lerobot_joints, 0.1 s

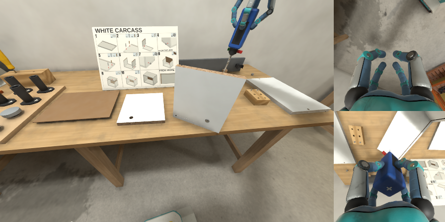R joints 64 60 -40 78 79 -103 -10, 538 -390 289, 5 3 -100, 80 59 6, 35, tips 0 -23 122, 24 0 122, 0 25 122, -24 0 122. L joints 45 123 -96 103 -63 43 -124, 169 672 159, -1 1 -100, -18 -98 -1, 26, tips 0 20 123, 20 0 123, 0 -20 123, -20 0 123. Torso joints 523. Base. Head -15 42. Camera 157 -21 323, 72 -19 -67, -26 -97 0
{"right_j1.pos": 63.5, "right_j2.pos": 60.2, "right_j3.pos": -40.3, "right_j4.pos": 78.3, "right_j5.pos": 79.4, "right_j6.pos": -103.3, "right_j7.pos": -9.6, "right_grip.pos": 27, "right_thumb_x.pos": 0.0, "right_thumb_y.pos": -23.3, "right_thumb_z.pos": 121.8, "right_index_x.pos": 23.7, "right_index_y.pos": 0.0, "right_index_z.pos": 121.7, "right_middle_x.pos": 0.0, "right_middle_y.pos": 24.6, "right_middle_z.pos": 122.3, "right_ring_x.pos": -24.2, "right_ring_y.pos": 0.0, "right_ring_z.pos": 121.8, "left_j1.pos": 44.6, "left_j2.pos": 123.4, "left_j3.pos": -96.1, "left_j4.pos": 103.3, "left_j5.pos": -63.2, "left_j6.pos": 42.8, "left_j7.pos": -123.9, "left_grip.pos": 21, "left_thumb_x.pos": 0.0, "left_thumb_y.pos": 19.8, "left_thumb_z.pos": 123.5, "left_index_x.pos": 19.5, "left_index_y.pos": 0.0, "left_index_z.pos": 122.7, "left_middle_x.pos": 0.0, "left_middle_y.pos": -19.7, "left_middle_z.pos": 122.9, "left_ring_x.pos": -19.7, "left_ring_y.pos": 0.0, "left_ring_z.pos": 122.9, "t1.pos": 523.0, "forward.pos": 0.0, "left.pos": 0.0, "turn_left.pos": 0.0, "pan.pos": -15.0, "tilt.pos": 42.0}

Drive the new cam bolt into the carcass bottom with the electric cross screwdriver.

{"right_j1.pos": 63.0, "right_j2.pos": 58.9, "right_j3.pos": -42.1, "right_j4.pos": 74.4, "right_j5.pos": 78.0, "right_j6.pos": -102.9, "right_j7.pos": -5.5, "right_grip.pos": 16, "right_thumb_x.pos": 0.0, "right_thumb_y.pos": 10.9, "right_thumb_z.pos": 96.0, "right_index_x.pos": -23.4, "right_index_y.pos": 6.0, "right_index_z.pos": 76.7, "right_middle_x.pos": -1.0, "right_middle_y.pos": -26.4, "right_middle_z.pos": 70.3, "right_ring_x.pos": 23.7, "right_ring_y.pos": 5.0, "right_ring_z.pos": 71.8, "left_j1.pos": 44.6, "left_j2.pos": 123.2, "left_j3.pos": -96.3, "left_j4.pos": 103.2, "left_j5.pos": -63.1, "left_j6.pos": 42.5, "left_j7.pos": -124.0, "left_grip.pos": 21, "left_thumb_x.pos": 0.0, "left_thumb_y.pos": 19.3, "left_thumb_z.pos": 123.1, "left_index_x.pos": 19.1, "left_index_y.pos": 0.0, "left_index_z.pos": 122.5, "left_middle_x.pos": 0.0, "left_middle_y.pos": -19.8, "left_middle_z.pos": 122.8, "left_ring_x.pos": -20.4, "left_ring_y.pos": 0.0, "left_ring_z.pos": 123.2, "t1.pos": 524.5, "forward.pos": -0.1, "left.pos": 0.0, "turn_left.pos": 0.0, "pan.pos": -14.8, "tilt.pos": 42.0}
